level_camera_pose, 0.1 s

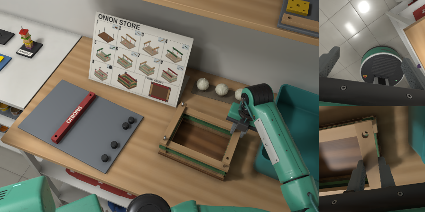R 294 914 547, -4 100 2, 91 5 -42, 23. L -701 848 521, 0 100 0, 91 0 40, 110. Base. Camera 1060, 2 81 58, 100 -2 0
R574728387496600502591505458023 L325712380500600500591500540110 B500500500

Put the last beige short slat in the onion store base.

R574730387496600502591505458000
